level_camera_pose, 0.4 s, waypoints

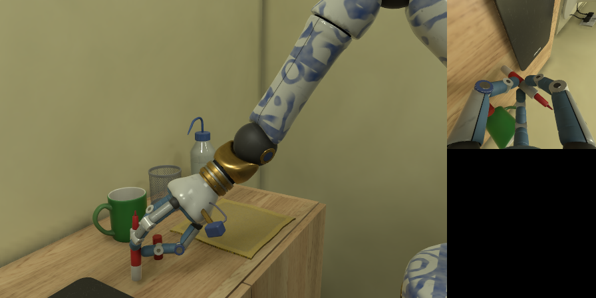R -140 312 558, -76 61 -22, -64 -76 9, 14, tips 0 -13 144, 14 7 145, -15 7 146. Camera 389, 0 26 96, 100 1 0
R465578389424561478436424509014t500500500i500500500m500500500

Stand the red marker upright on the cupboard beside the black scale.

R465578390429567481431428504000t500501500i494498497m507498497
